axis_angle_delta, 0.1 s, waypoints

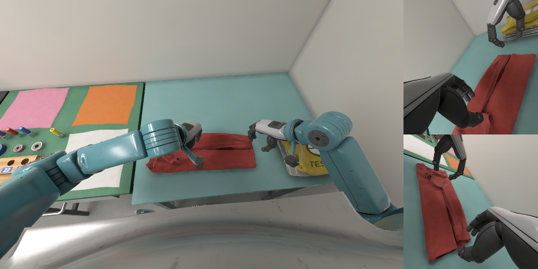R 346 -230 95, -3 0 -100, 86 51 -2, 38, tips 15 20 124, 21 73 125, 4 74 125. L 359 0 105, -4 1 -100, -89 46 4, 38, tips 15 -20 124, 21 -73 125, 4 -73 125. Base. Head -6 60. Camera 123 -7 578, 50 -5 -87, -10 -99 0

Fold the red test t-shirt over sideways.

right position: -1.1 0.1 -0.4; rotation: 0.05 -0.08 1.00 12.1; gripper: 3.8; thumb: 0.0 0.0 0.0; index: 0.0 0.0 0.0; middle: 0.0 0.0 0.0
left position: 1.2 -4.2 -0.2; rotation: -0.02 -0.13 -0.99 11.5; gripper: 3.8; thumb: 0.0 0.0 0.0; index: 0.0 0.0 0.0; middle: 0.0 0.0 0.0
